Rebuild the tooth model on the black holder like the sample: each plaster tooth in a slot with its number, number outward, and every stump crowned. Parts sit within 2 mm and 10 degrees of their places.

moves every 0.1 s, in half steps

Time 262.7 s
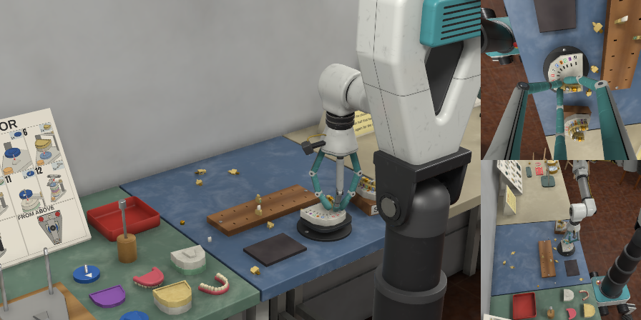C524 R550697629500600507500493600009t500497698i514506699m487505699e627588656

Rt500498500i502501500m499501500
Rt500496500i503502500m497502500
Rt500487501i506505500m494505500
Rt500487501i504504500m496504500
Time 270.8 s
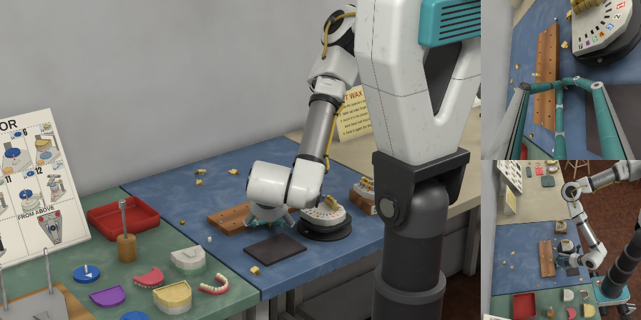C524 R515706633505567574495574433001t500499698i509503700m489503699e555602636

hold
hold
hold
hold
hold
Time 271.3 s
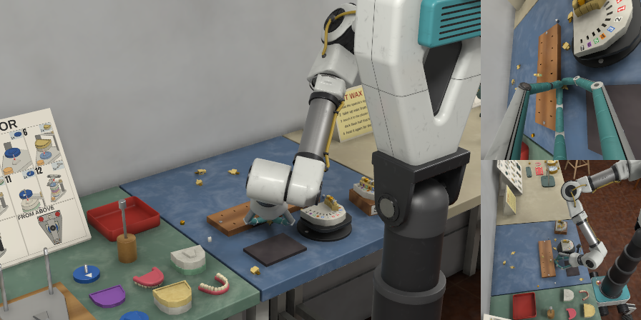C524 R515705633505567574495574433001t500499698i509503700m489502699e555601637

hold
hold
R502478501491500506500
R504460508477504510500
R508448523453508523500
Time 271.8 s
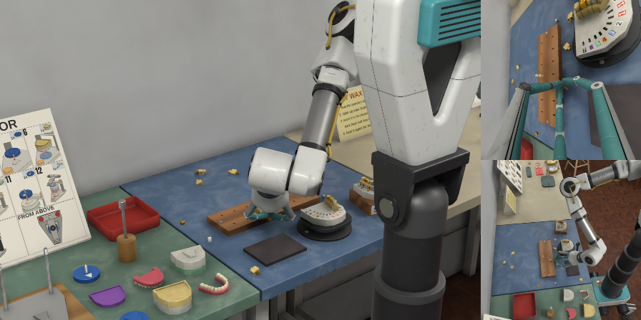C524 R515702633503573569492569428001t500499698i509503700m489502699e558598640

R509448534430514533500
R511456546413518540500
R510464550405522541500e727424587
R509472552399522539500e714434557
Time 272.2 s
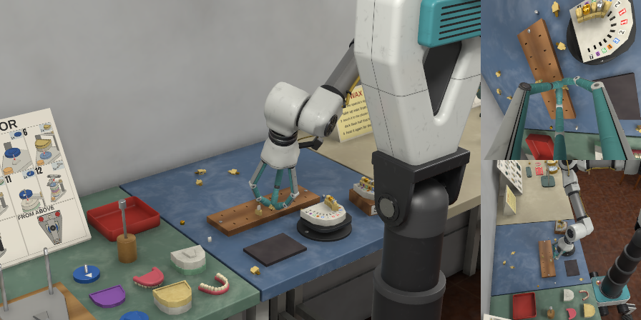C524 R517698638491595528473525407001t500500698i508504700m489502699e588585656

R506478552398524536500e687458530
R502482551400524533500e654498508
R500488550407524528500e619540491
R501498548410522523500e580578480
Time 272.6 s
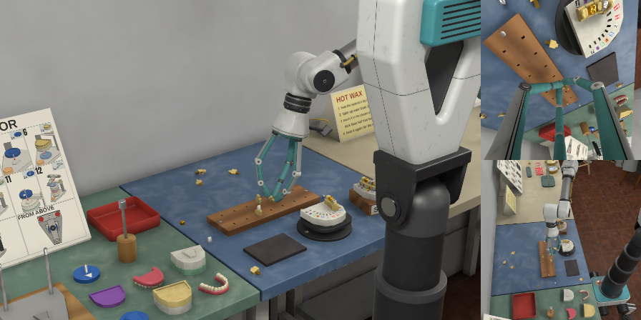C524 R517696643474594477461468413001t500500698i508504700m489502699e614582659

R505510544411520519500e536602472
R504520535414516515500
R503532522428512513500
R500534510449508512500
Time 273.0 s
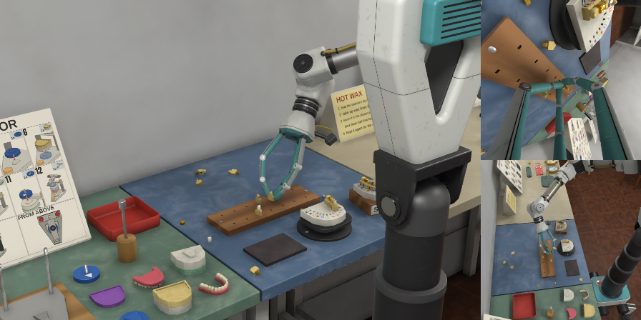C524 R517699648463573442458431440001t500500698i508504700m489502699e616598655

R499524502472504507500
R500510497488502503500
hold
hold
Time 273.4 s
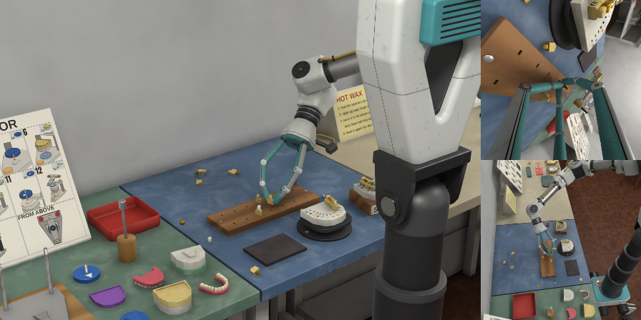C524 R517701647461566436460425447001t500500698i509504700m489502699e612604652

hold
hold
hold
R500498497
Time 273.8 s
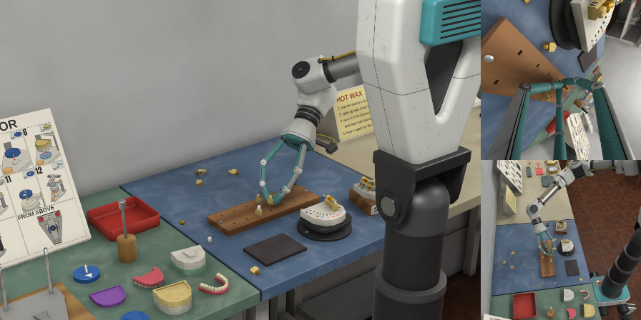C524 R517701647461566436459425447001t500500698i509504700m489502699e612604652

R501500498
R501504498502500501500
R500508497
R500508497
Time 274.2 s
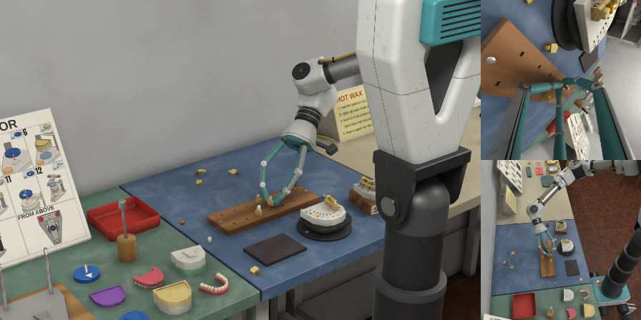C524 R517702648461566437460425447001t500500698i509504700m489502699e612605652

R500508497
hold
R500504497
hold
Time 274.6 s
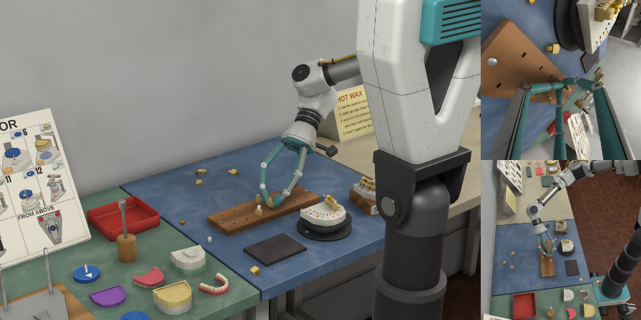C524 R517703648460566437460425447002t500501697i509505700m490502699e612605652

hold
hold
hold
hold
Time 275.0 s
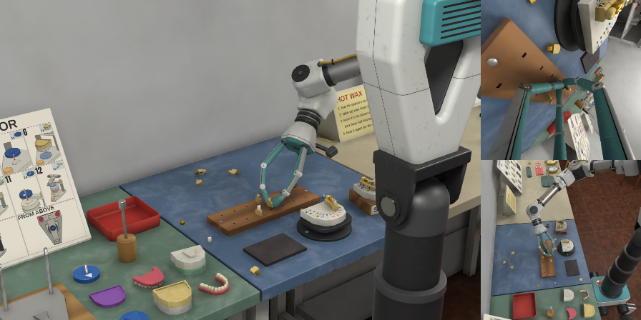C524 R517704648460566437460425447002t500501697i509505700m490502699e612606652

R501496496
R501494496
R499494494
R496494495
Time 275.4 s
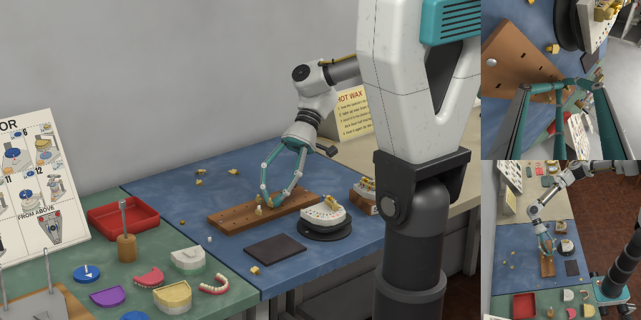C524 R517703647461566437460425447001t500501697i509505700m490501699e612605652

R496496495
R498498496
R500500497
R500502497
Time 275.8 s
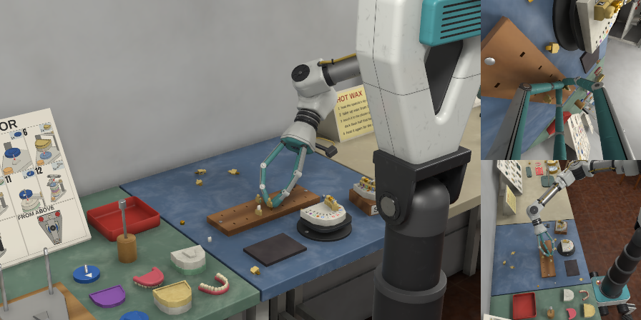C524 R517703647461567437460425447001t500501697i509505700m490501699e612606652

hold
hold
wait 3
R500498497
R500500497
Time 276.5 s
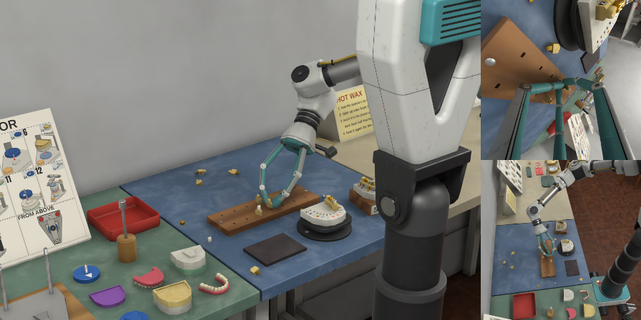C524 R517704647460566437460425447001t500501697i509505700m490501699e612606652

hold
R500502497
hold
R500502497
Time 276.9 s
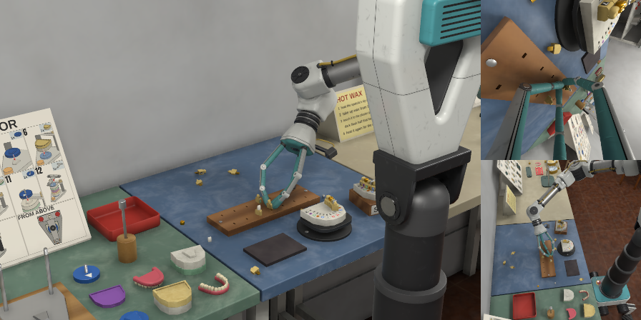C524 R517704648460566437460425447001t500501697i509505700m490501699e611606652

hold
hold
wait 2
Rt500502499i488493495m509500497
R501500496t500493501i496498497m503503499
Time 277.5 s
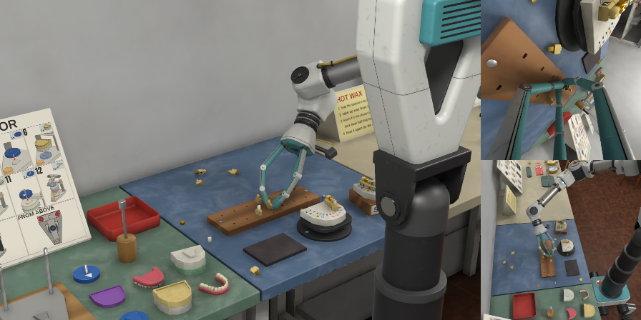C524 R517705648460566437460425447001t500501697i509505700m490501699e611606652

Rt500483502i505503499m496507501
Rt500481502i508506499m493509501
Rt500482502i508506500m493508501
Rt500481503i504503500m496503500
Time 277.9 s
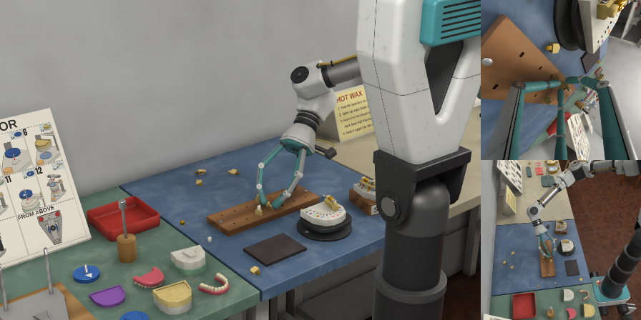C524 R516704647460566436460425447018t500492696i516510699m484510699e611606652

Rt500480504
Rt500479505m500499500
R503506502502502497500t500478505
R504504501505502494500t500476505
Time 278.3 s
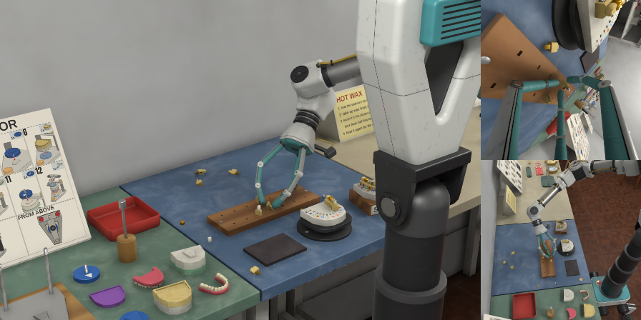C524 R516704647460566436460425447021t500489696i517510699m482510699e611606652

R503502500514506488500t500475506e510476513
R504500498522510481500t500474506
R505498494530514473500t500474506
R503496490538518466500t500473505
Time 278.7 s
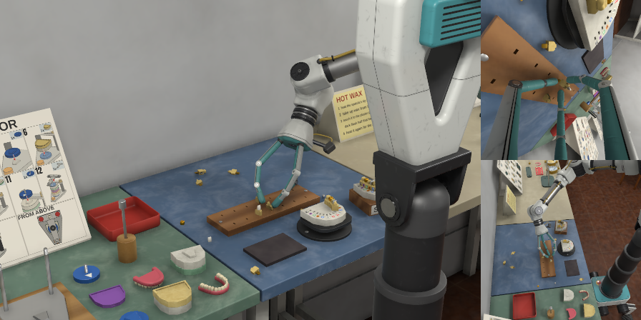C524 R516703647464576445451435442024t500485698i517510699m482510699e614600654

R501496486543520462500t500474505
R500498483546520462500
R499500482546520462500e458444516
R499502482546520462500t500481504
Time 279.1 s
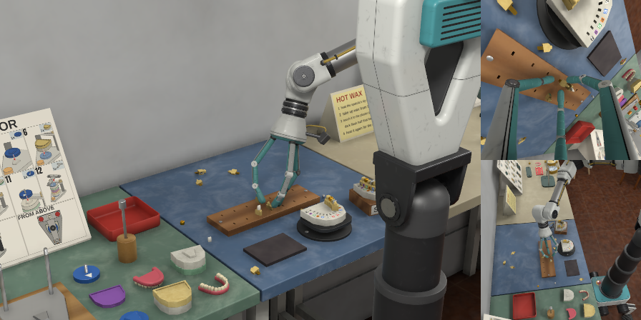C524 R516702646477592469434462435030t500476700i517510699m482510699e612589658

R498504483546522462500t500484503
R496508485546522462500t500489502
R497508488538518469500t500493501
R498506493526512479500t500498501
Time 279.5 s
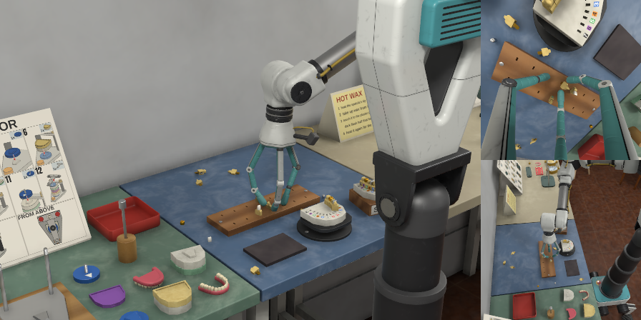C524 R516703646496600494422493438037t500466702i517510699m482510699e599586658

Rt500503500
Rt500506500
Rt500508499
Rt500508499
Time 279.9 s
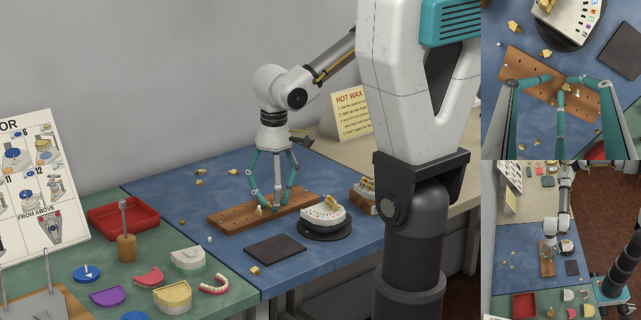C524 R517704646500600500420500440033t500472702i517510699m482510699e596586658

Rt500507498
Rt500505498
Rt500503499
hold
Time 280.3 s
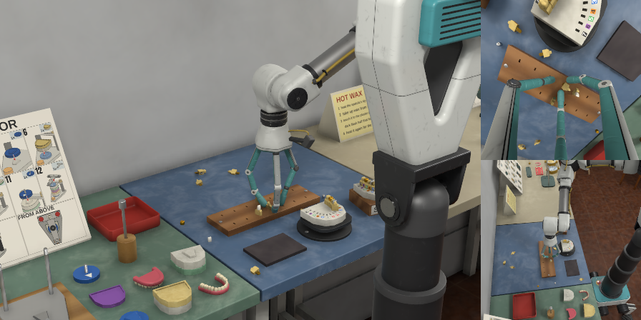C524 R517704646500600500420500440028t500480700i517510699m482510699e596586658

Rt500501500
hold
Rt500502500i499499500m502499500
Rt500504499i497498499m504498499
R500500497t500507498i492495498m508496498
Rt500504500i498498500m503499500
